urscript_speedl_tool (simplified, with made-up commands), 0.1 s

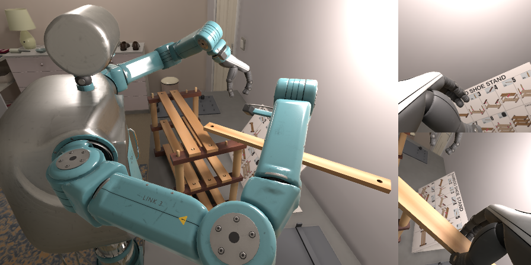R 222 376 487, 0 100 0, 55 0 84, 31, tips 15 24 124, 21 70 125, 4 71 125. L 146 339 776, 7 99 -15, -91 0 -42, 46, tips 15 -16 125, 21 -77 126, 4 -78 125. Base. Camera 767, 0 55 83, 100 0 0

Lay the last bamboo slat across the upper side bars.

right: speedl(in_tool([0.105, 0.106, -0.004, -0.02, -0.01, 0.67]), a=5)
right: rq_move(211)
right: set_thumb([0.000, 0.000, 0.000])
right: set_index([0.000, 0.000, 0.000])
right: set_middle([0.000, 0.000, 0.000])
left: speedl(in_tool([0.008, 0.019, -0.003, 0.00, 0.00, 0.00]), a=5)
left: rq_move(132)
left: set_thumb([0.000, 0.000, 0.000])
left: set_index([0.000, 0.000, 0.000])
left: set_middle([0.000, 0.000, 0.000])
set_base([0.000, 0.000, 0.00])
